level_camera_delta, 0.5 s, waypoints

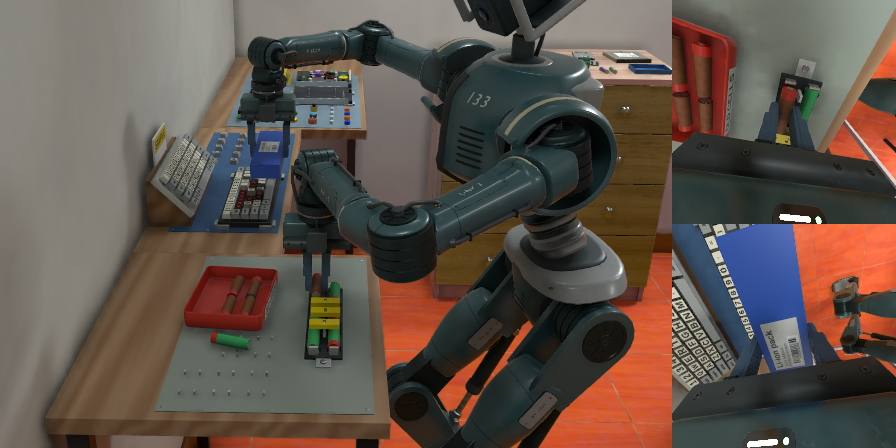R -134 580 1674, 1 100 0, 100 -1 -1, 58. L -25 671 1256, 0 100 -1, 100 0 -1, 16. Base. Camera 711, 0 41 91, 100 -1 0

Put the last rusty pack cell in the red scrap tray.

R500500500500500500490 L430463483500504500484 B500500500
